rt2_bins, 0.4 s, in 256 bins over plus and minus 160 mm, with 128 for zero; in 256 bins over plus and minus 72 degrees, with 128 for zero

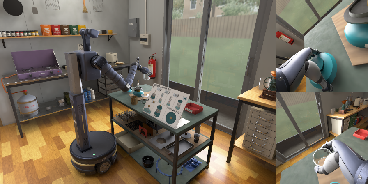R 677 -159 1013, 57 46 -68, 63 -77 0, 64, tips 15 8 124, 21 85 126, 4 88 125, -13 87 122, -28 83 109. L 545 61 765, 0 0 -100, -100 -1 0, 96, tips 15 21 118, 21 -109 123, 4 -110 124, -12 -107 121, -28 -103 103. Base. Camera -606 -1650 1503, 57 74 -35, 79 -61 -1

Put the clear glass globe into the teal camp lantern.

0 67 145 158 128 128 114 125 128 128 128 128 128 128 128 128 128 128 128 128 128 128 128 128 128 128 128 128 128 0 128 128 128 128 128 128 128 128 128 128 128 128 128 128 128 128 128 128
